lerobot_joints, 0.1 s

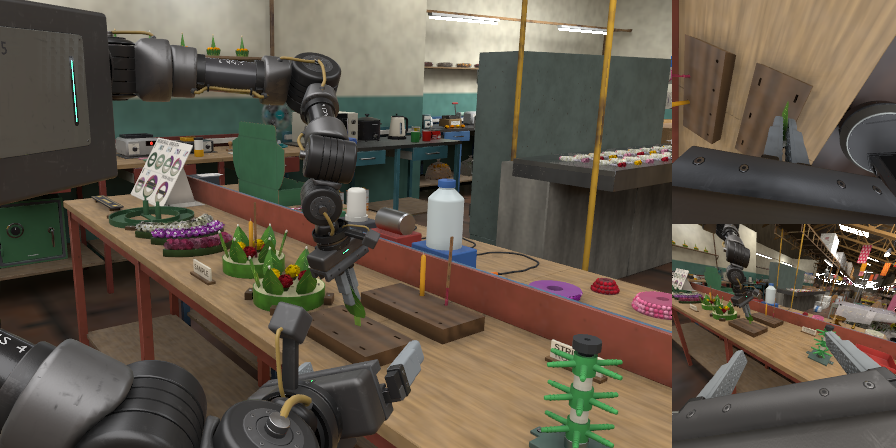R joints 64 38 -93 60 4 61 -135, 642 -184 1123, 11 99 -7, 93 -8 35, 110. L joints 88 37 -122 106 -69 -27 -51, 502 352 995, 21 27 -94, -48 -81 -34, 6. Torso joints 930. Camera 771 -731 1397, -26 94 -23, 96 27 1
{"right_j1.pos": 64.1, "right_j2.pos": 38.4, "right_j3.pos": -93.0, "right_j4.pos": 59.6, "right_j5.pos": 3.6, "right_j6.pos": 61.5, "right_j7.pos": -134.9, "right_grip.pos": 100, "left_j1.pos": 88.3, "left_j2.pos": 36.9, "left_j3.pos": -121.6, "left_j4.pos": 105.9, "left_j5.pos": -69.4, "left_j6.pos": -27.3, "left_j7.pos": -51.1, "left_grip.pos": 5, "t1.pos": 930.2}

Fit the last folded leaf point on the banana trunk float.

{"right_j1.pos": 64.1, "right_j2.pos": 38.4, "right_j3.pos": -93.0, "right_j4.pos": 59.6, "right_j5.pos": 3.6, "right_j6.pos": 61.5, "right_j7.pos": -134.9, "right_grip.pos": 100, "left_j1.pos": 89.4, "left_j2.pos": 43.6, "left_j3.pos": -121.6, "left_j4.pos": 107.1, "left_j5.pos": -67.5, "left_j6.pos": -24.1, "left_j7.pos": -42.6, "left_grip.pos": 6, "t1.pos": 930.3}
